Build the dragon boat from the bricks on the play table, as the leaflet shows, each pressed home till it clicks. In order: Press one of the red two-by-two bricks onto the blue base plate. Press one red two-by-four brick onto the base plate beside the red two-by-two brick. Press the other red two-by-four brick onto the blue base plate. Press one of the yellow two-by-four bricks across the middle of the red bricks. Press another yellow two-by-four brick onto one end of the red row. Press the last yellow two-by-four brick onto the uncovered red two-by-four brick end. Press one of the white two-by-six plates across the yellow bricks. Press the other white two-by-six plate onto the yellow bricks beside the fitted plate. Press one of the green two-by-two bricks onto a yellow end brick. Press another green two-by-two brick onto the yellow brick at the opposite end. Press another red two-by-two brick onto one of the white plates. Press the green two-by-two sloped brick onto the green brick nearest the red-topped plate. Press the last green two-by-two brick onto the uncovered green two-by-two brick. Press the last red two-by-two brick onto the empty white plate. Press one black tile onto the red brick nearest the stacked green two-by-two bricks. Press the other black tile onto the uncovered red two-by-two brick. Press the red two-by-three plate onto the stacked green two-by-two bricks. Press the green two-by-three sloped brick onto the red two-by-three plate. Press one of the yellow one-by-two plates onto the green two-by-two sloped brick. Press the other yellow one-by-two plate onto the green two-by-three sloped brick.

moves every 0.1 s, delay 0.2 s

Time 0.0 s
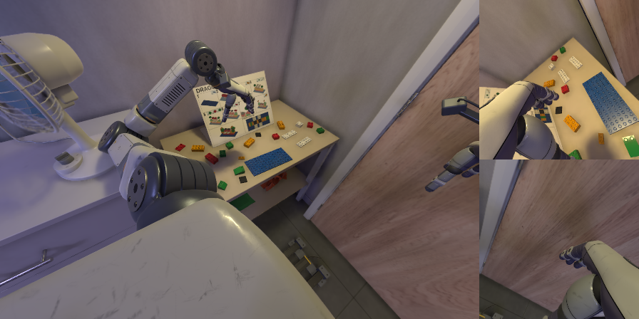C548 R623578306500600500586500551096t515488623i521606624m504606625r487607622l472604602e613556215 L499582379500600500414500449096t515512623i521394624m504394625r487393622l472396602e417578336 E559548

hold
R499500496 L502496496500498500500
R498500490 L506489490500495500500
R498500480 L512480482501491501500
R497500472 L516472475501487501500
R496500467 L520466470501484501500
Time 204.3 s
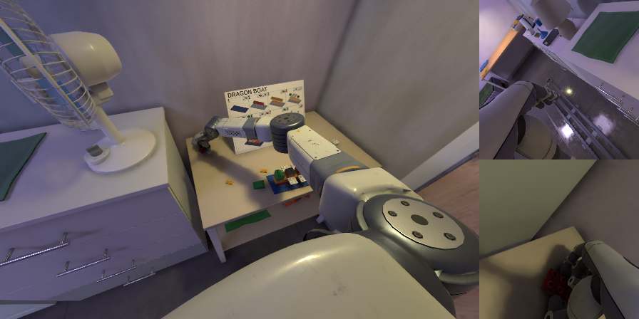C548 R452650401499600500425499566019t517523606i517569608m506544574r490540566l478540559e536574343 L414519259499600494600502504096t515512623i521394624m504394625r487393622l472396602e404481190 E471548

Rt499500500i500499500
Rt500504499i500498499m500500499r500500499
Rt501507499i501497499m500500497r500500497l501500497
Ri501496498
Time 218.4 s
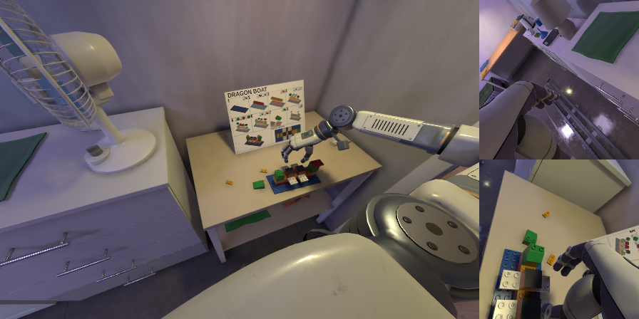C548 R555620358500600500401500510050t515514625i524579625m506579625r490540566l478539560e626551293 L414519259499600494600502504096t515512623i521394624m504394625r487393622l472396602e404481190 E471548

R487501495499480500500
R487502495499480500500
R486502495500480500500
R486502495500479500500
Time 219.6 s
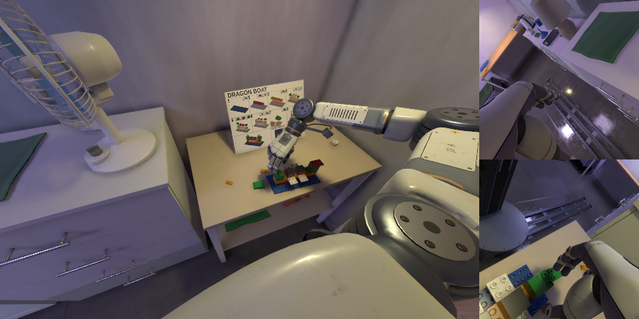C548 R539622351500600500429500430050t515514625i524579625m506579625r490540566l478539560e612554317 L414519259499600494600502504096t515512623i521394624m504394625r487393622l472396602e404481190 E471548

R487505495500479500500
R487505495500479500500
R486506495500479500500
R486507495500480499500
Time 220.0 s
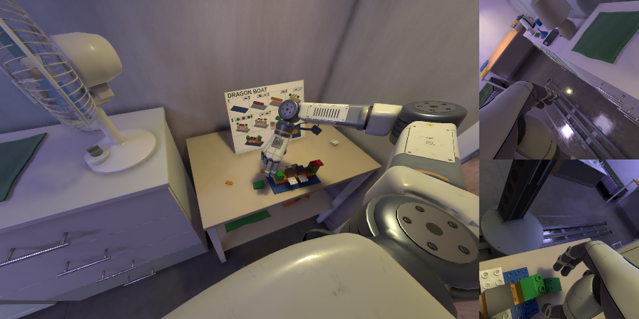C548 R534624349499600500452500412050t515514625i524579625m506579625r490540566l478539560e604554325 L414519259499600494600502504096t515512623i521394624m504394625r487393622l472396602e404481190 E471548

R486509495500480499500e476501518
R487510495500480500500
R487512495500479500500
R488514495500481500500
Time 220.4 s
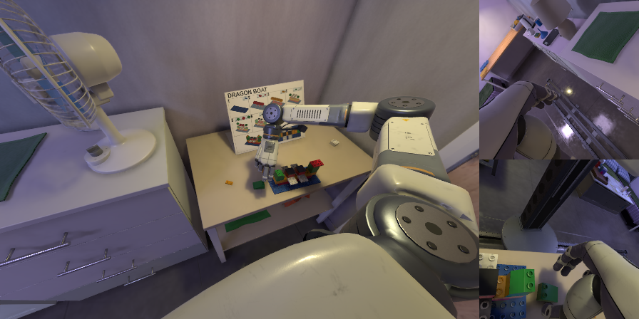C548 R528627347500600500479500402050t515514625i524579625m506579625r490540566l478539560e596555332 L414519259499600494600502504096t515512623i521394624m504394625r487393622l472396602e404481190 E471548

R489517496500484500500
R492519497500488500500
R495518498500492500500
R498512499
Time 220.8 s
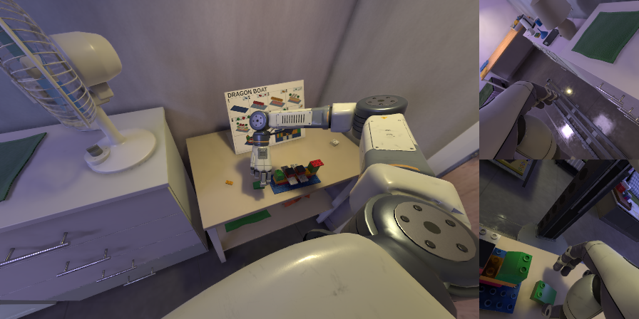C548 R523633345500600500504500400050t515514625i524579625m506579625r490540566l478539560e587557337 L414519259499600494600502504096t515512623i521394624m504394625r487393622l472396602e404481190 E471548

hold
hold
hold
hold
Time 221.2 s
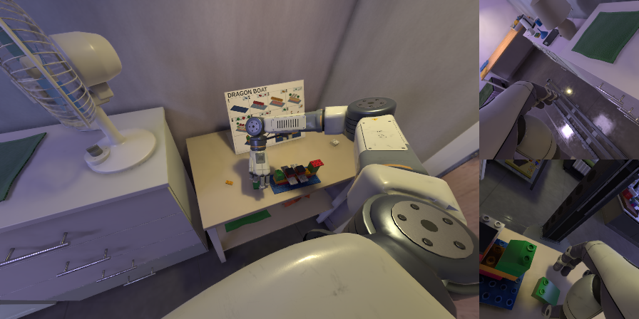C548 R522637345500600500509500400050t515514625i524579625m506579625r490540566l478539560e584559338 L414519259499600494600502504096t515512623i521394624m504394625r487393622l472396602e404481190 E471548

hold
hold
R499499500
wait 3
R500511499t500505500i500495500m500495500
R500522499500499500500e494506502
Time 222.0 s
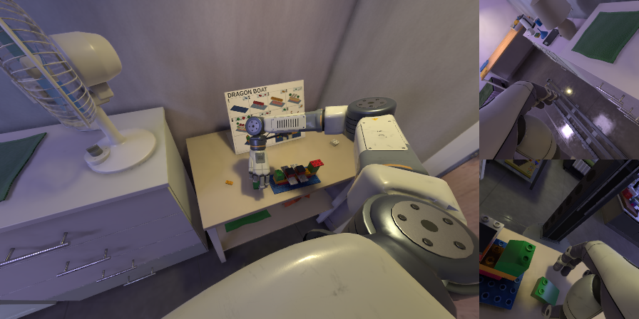C548 R522637345500600500509500400050t515514625i524579625m506579625r490540566l478539560e584559338 L414519259499600494600502504096t515512623i521394624m504394625r487393622l472396602e404481190 E471548

R500523499t500505500i500495500m500495500e494506502
R500516499t500505500i500495500m500495500e495503502
R500508500t500504500i500495500m500495500e497504501
Rt500504500i500495500m500495500
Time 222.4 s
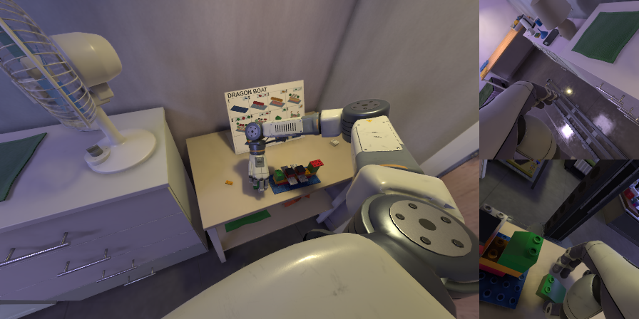C548 R522643345500600500510500400041t515519625i524575625m506575625r490540566l478539560e582561339 L414519259499600494600502504096t515512623i521394624m504394625r487393622l472396602e404481190 E471548

Rt500505500i500495500m500495500
Rt500505500i500495500m500495500
Rt500501500i500495500m500495500
Rt500506499i499498500m500497499r500500499l501500499
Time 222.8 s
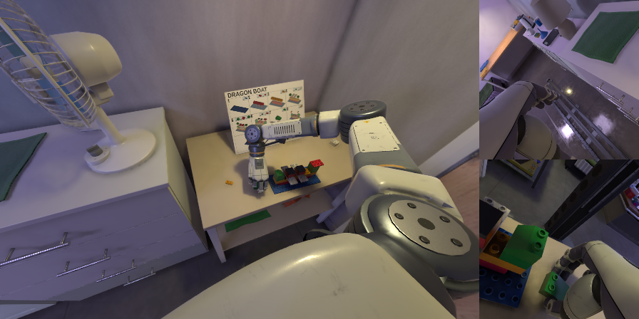C548 R522645345500600500510500400030t515523625i524569625m506569625r490540566l478539560e581562339 L414519259499600494600502504096t515512623i521394624m504394625r487393622l472396602e404481190 E471548

Rt501517495i499494498m500494497r500500497l501500498
Rt502527491i498491496m499490495l501500497
Rt502527491i499489496m499489495r500500497
Ri499486496m499487495r500500497l500500497
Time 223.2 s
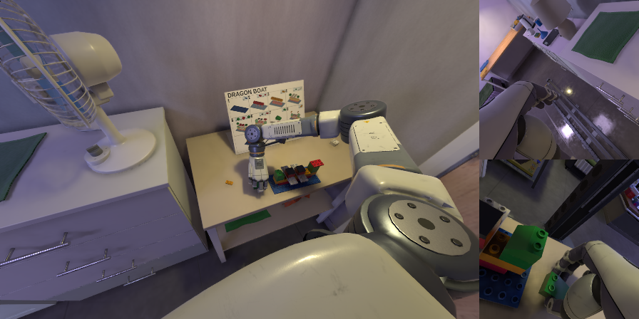C548 R522645345500600500510500400027t515525624i524567625m506567625r490540565l479539558e581562339 L414519259499600494600502504096t515512623i521394624m504394625r487393622l472396602e404481190 E471548

Rr500500497
R500495499r500500497l500500498
R500485500r500500497l501501498
R502472501500504500500
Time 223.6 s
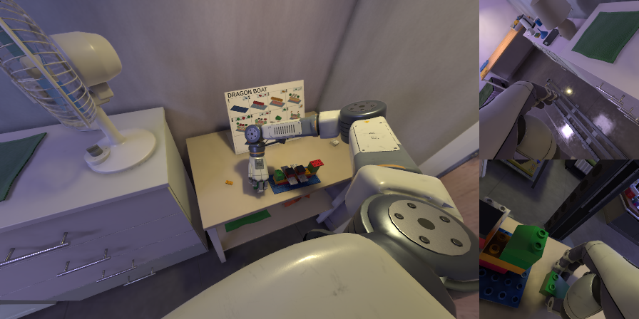C548 R522645345500600500510500400026t515526624i524567625m506567625r491540561l479540555e581562339 L414519259499600494600502504096t515512623i521394624m504394625r487393622l472396602e404481190 E471548

R506461502500509500500r500501497l500501498
R510459502500514500500
R513464503500517500500e525485487
R514473503500519500500r499501499l500501498e525489485
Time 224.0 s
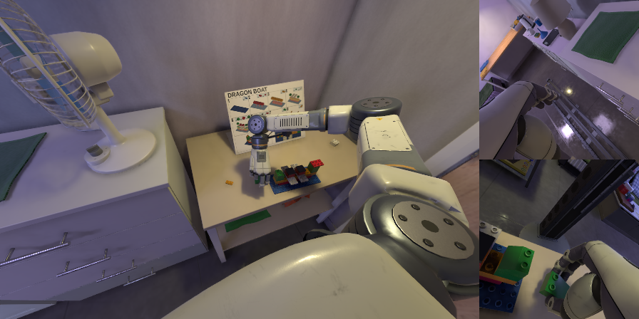C548 R524633345500600500502500400026t515526624i524567625m506567625r491541558l479541553e586559337 L414519259499600494600502504096t515512623i521394624m504394625r487393622l472396602e404481190 E471548

R514479504500520500500e525490484
R514483504499521500500
R514486504499520500500i498487496r500501499
R513488504500520500500
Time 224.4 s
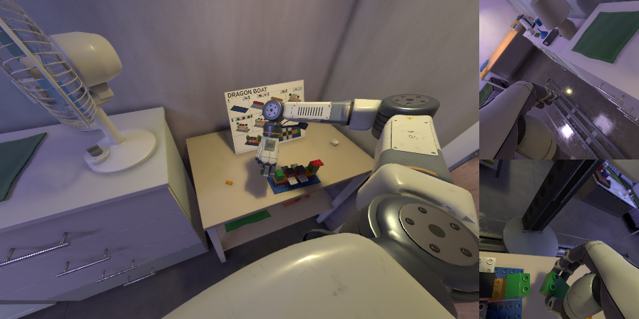C548 R529622346500600500475500403026t515526624i524567625m506567625r490542557l478542551e596554331 L414519259499600494600502504096t515512623i521394624m504394625r487393622l472396602e404481190 E471548

R514490503500520500500
R514491503500520500500
R514491503500520500500
R513493504500520500500
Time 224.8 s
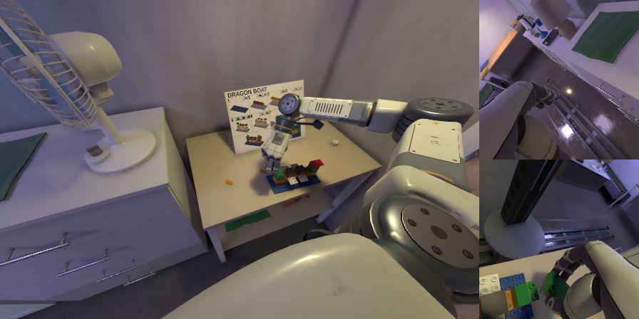C548 R535617348500600500449500414026t515526624i524567625m506567625r490542556l478542551e605552324 L414519259499600494600502504096t515512623i521394624m504394625r487393622l472396602e404481190 E471548

R514494503500520500500
R514495503500520500500
R514495504500520500500
R514496504500520500500
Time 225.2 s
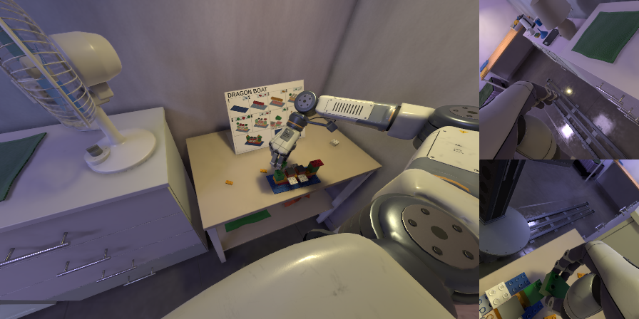C548 R540614349500600500427500432026t515526624i524567625m506567625r490542556l478542551e613552316 L414519259499600494600502504096t515512623i521394624m504394625r487393622l472396602e404481190 E471548

R514496503500520500500
R514497503500520500500
R513497503500520500500
R513497504500520500500
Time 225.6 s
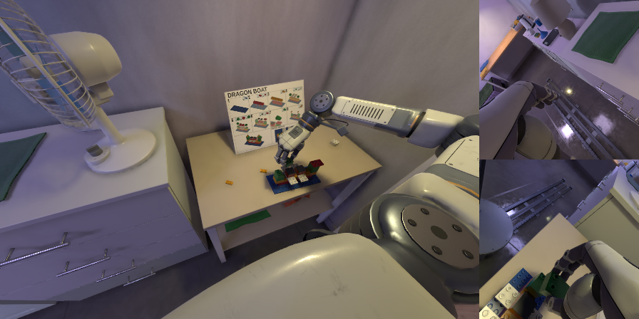C548 R546613351500600500411500455026t515526624i524567625m506567625r490542556l478542551e619552307 L414519259499600494600502504096t515512623i521394624m504394625r487393622l472396602e404481190 E471548

R514498504500520500500
R514499504500520500500
R514499503500520500500
R514499503501520500500e509503478 Le499500500
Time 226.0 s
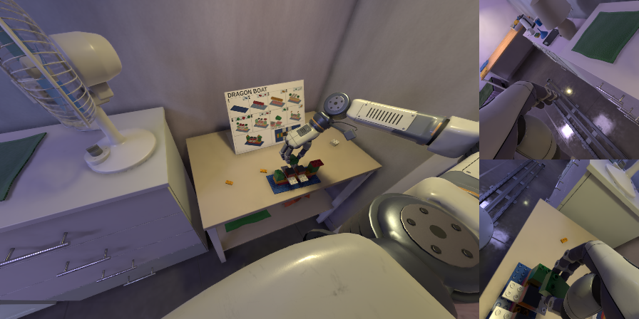C548 R552612352500600500402500482026t515526624i524567625m506567625r490542556l478542551e624552299 L414519259499600494600502504096t515512623i521394624m504394625r487393622l472396602e404481190 E471548

R514499503501520500500
R513499504500520500500
R514500503500520500500
R514501503500519500500
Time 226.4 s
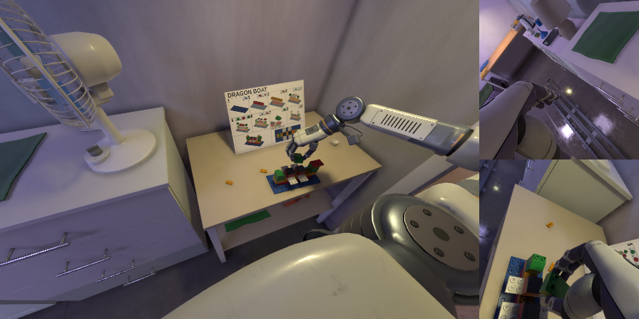C548 R557611354500600500401500510026t515526624i524567625m506567625r490542556l478542551e627553290 L414519259499600494600502504096t515512623i521394624m504394625r487393622l472396602e404481190 E471548

R514501503500520500500
R513501504500520500500
R514501504500520500500
R514502503500520500500e504499484
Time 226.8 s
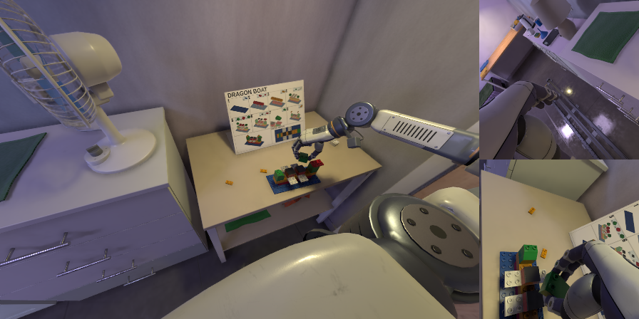C548 R563612355500600500407500537026t515526624i524567625m506567625r490542556l478542551e630552282 L414519259499600494600502504096t515512623i521394624m504394625r487393622l472396602e404481190 E471548

R514503503500520500500
R513503503500520500500
R513503503500520499500
R514503504500520499500
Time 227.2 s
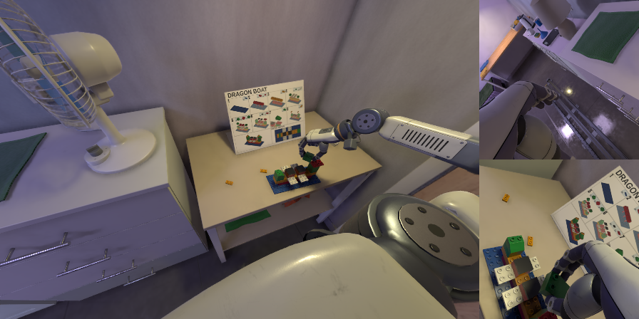C548 R568613356499600500421500562026t515526624i524567625m506567625r490542556l478542551e631551276 L414519259499600494600502504096t515512623i521394624m504394625r487393622l472396602e404481190 E471548

R514504504500520500500
R514505504500520500500e501499492
R514506503500520500500
R512506503500519500500
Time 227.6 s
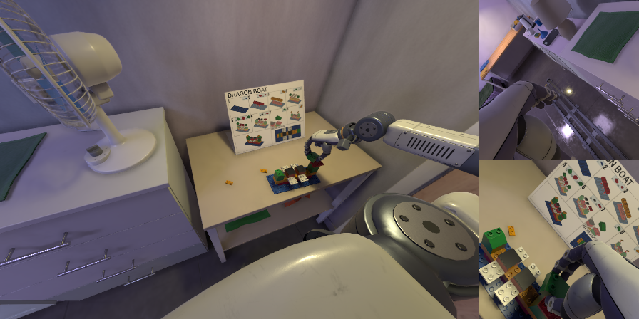C548 R574614358500600500442500581026t515526624i524567625m506567625r490542556l478542551e631548272 L414519259499600494600502504096t515512623i521394624m504394625r487393622l472396602e404481190 E471548

R511507503500518500500
R510508503501515500500
R508510502500511500500
R505508501500506500500
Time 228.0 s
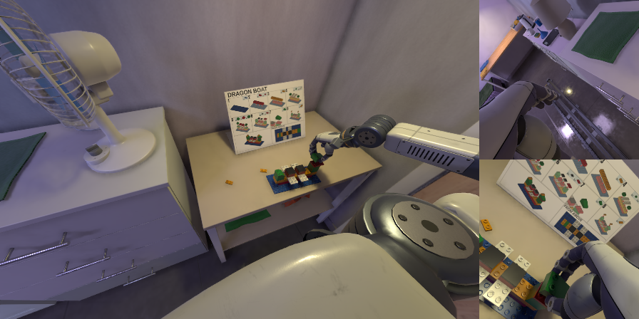C548 R579616359500600500465500594026t515526624i524567625m506567625r490542556l478542551e632547270 L414518259499600494600502504096t515512623i521394624m504394625r487393622l472396602e404481190 E471548

R502504500500503500500
hold
hold
hold
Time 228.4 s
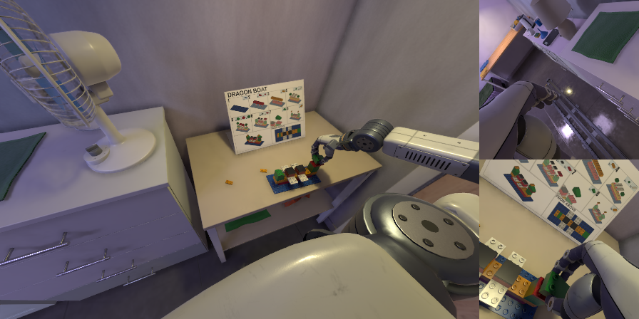C548 R581619360500600500473500596026t515526624i524567625m506567625r490542556l478542551e632548270 L414518259499600494600502504096t515512623i521394624m504394625r487393622l472396602e404481190 E471548

R499504500
R499508499500499500500
R499508499
R500505499
R500503499
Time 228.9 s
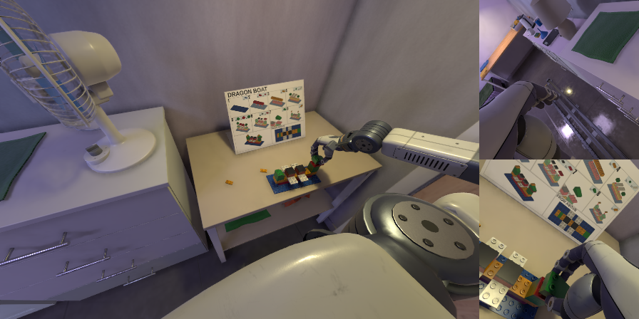C548 R580620360500600500472500596026t515526624i524567625m506567625r490542556l478542551e632548270 L414518259499600494600502504096t515512623i521394624m504394625r487393622l472396602e404481190 E471548

hold
R501501500
R501501501
R500501502
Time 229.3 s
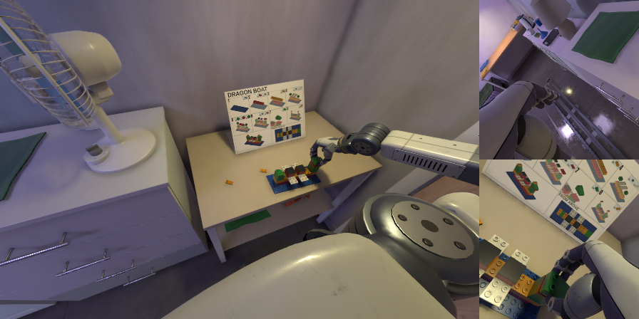C548 R580622359500600500472500596026t515526624i524567625m506567625r490542556l478542551e632548270 L414518259499600494600502504096t515512623i521394624m504394625r487393622l472396602e404481190 E471548

R499501502
R498501501
R498501499
R499501498
R501501498
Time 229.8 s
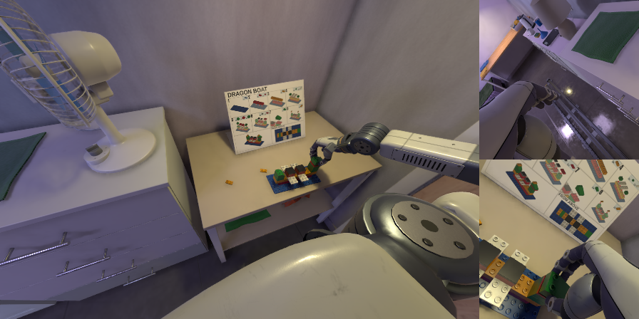C548 R580622360500600500472500596026t515526624i524567625m506567625r490542556l478542551e631548271 L414518259499600494600502504096t515512623i521394624m504394625r487393622l472396602e404481190 E471548

Rt504525492i498486496m500487495r500501500
R501502501
R500503501
R500504501
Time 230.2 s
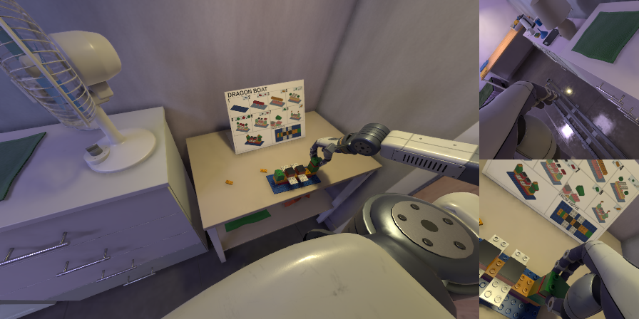C548 R580622359500600500472500596026t515526624i524567625m506567625r490542556l478542551e632548270 L414518259499600494600502504096t515512623i521394624m504394625r487393622l472396602e404481190 E471548

R500505501
hold
hold
R501506500t504536485i497481493m499483493
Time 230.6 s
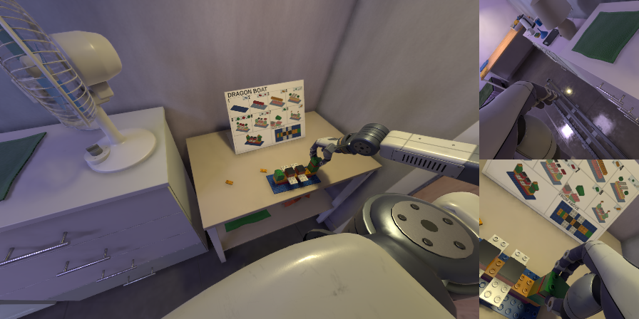C548 R580622360500600501472499596026t516526624i524566625m507566625r490543556l478542551e632548271 L414518259499600494600502504096t515512623i521394624m504394625r487393622l472396602e404481190 E471548

R501509499t504539483i497480493m499482492
R502512499e500505501
R502514499t505539483
R503514499m499481492
R502512499t505539483
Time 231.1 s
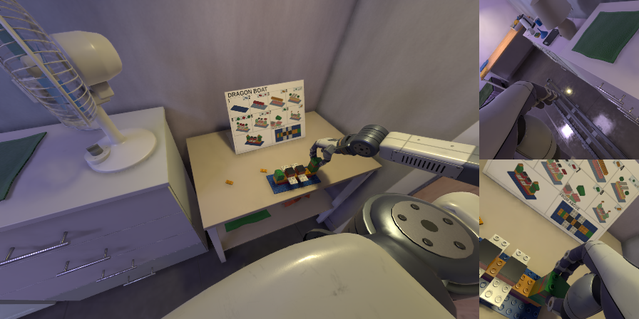C548 R580623360500600501472499596025t515526624i523566625m506566624r490543556l478542551e632548271 L414518259499600494600502504096t515512623i521394624m504394625r487393622l472396602e404481190 E471548

R502509500
R502506500
R502505500
hold
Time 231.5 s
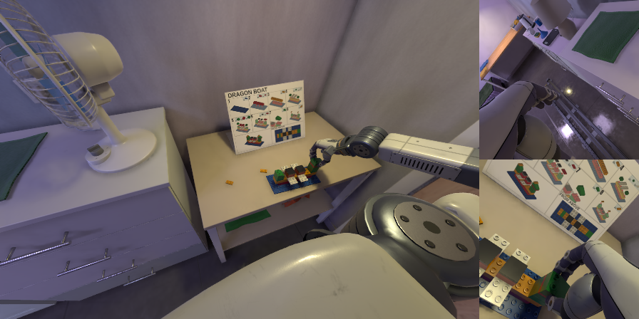C548 R580623360499600501472499596025t515526624i523566625m506566624r490543556l478542551e632549271 L414519259499600494600502504096t515512623i521394624m504394625r487393622l472396602e404481191 E471548

hold
R501504500t503531489i499485496m499486495
R501503500t501511498i500495499m500495499
R501502500t500499500i500501500m500501500
R501501500t500497500i499503500m500503500
R501500500t500496500i499505500m500505500
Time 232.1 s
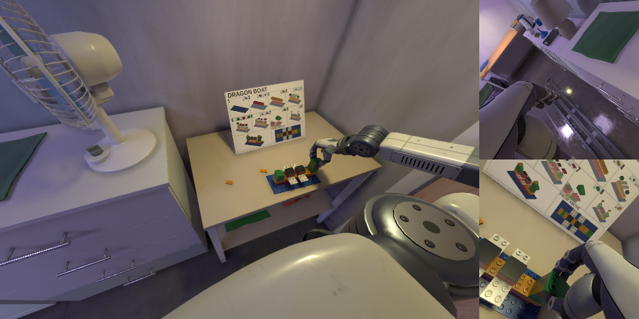C548 R580623359499600501472499596026t515526624i523567625m506567625r490543556l478542551e632549271 L414519259499600494600502504096t515512623i521394624m504394625r487393622l472396602e404481190 E471548

R501498500t500483500i500517500m500517500r500498503l500498504
R501491500t500473500i501528500m500527500r500497504l500499503
R500484500t500469499i501531499m500532500r500498506l500498506
R500481500t500478498l500499503
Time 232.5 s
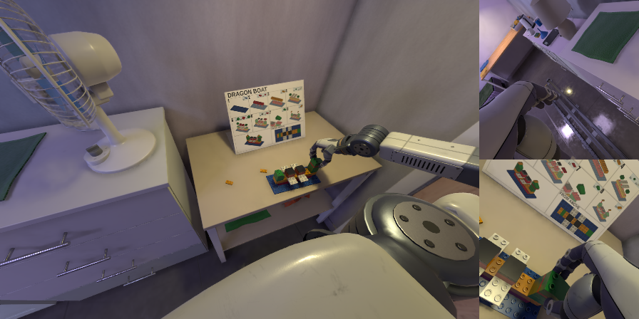C548 R580623359500600500472500596040t515519625i522574625m507574625r490543557l478541551e632549270 L414518259499600494600502504096t515512623i521394624m504394625r487393622l472396602e404481190 E471548

R500483500r500500502l500500502
R500490500r500500502l501500502
Ri500501500r500500502
hold
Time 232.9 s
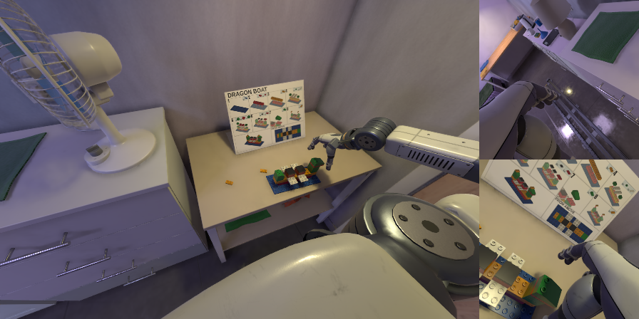C548 R581616359500600500472500596096t515489623i524605624m507605625r490540562l478539556e632548269 L414519259499600494600502504096t515512623i521394624m504394625r487393622l472396602e404481190 E471548

Rr500500502l500500502
Rr500500502
Rm500499500
Ri498501500m499485500
Ri495501499m498459488
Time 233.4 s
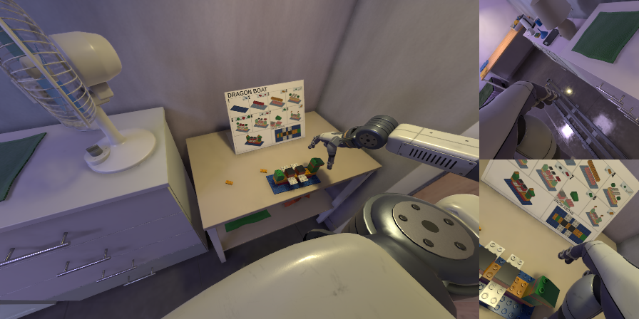C548 R580615359500600500472500596096t515488623i524605625m507606625r490540566l479539559e632547268 L414519259499600494600502504096t515512623i521394624m504394625r487393622l472396602e404481190 E471548

Ri493500499m499445465
Ri494500499m501456452
Rm502479462
hold
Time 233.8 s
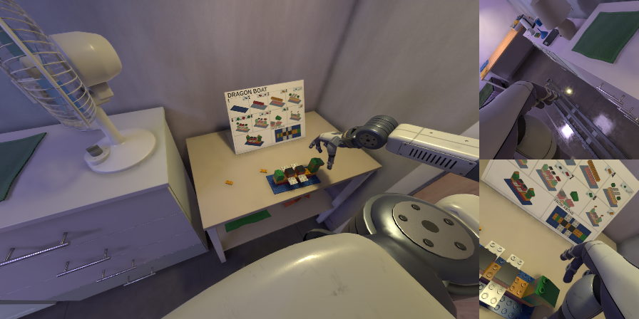C548 R580615359500600500472500596077t515488623i518605624m505555603r490540566l479539560e632547268 L414519259499600494600502504096t515512623i521394624m504394625r487393622l472396602e404481190 E471548

hold
hold
R490501499500497500500t500511501i500490502
R478503498500494500500t500516500i500481496e499505511
R464506496500490500500t500515498i500482495
